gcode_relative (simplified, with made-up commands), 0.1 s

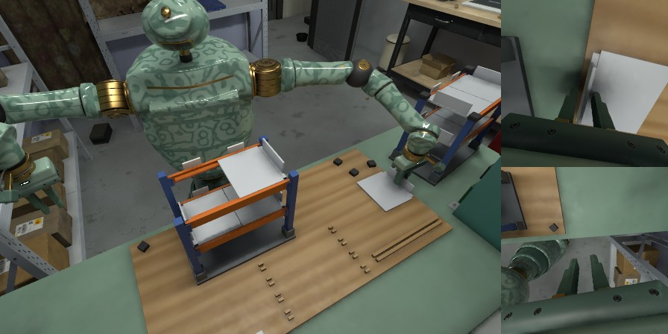R 392 -381 295, 0 0 -100, 41 -91 0, 21. L 336 687 42, 0 0 -100, 23 -97 0, 25. Base. Camera 883 43 813, -69 11 -71, 20 98 -5

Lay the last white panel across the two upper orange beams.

T2 G91 G1 X-0.1 Y-0.7 Z-0.7 A0.0 B0.0 C0.0 S0.0
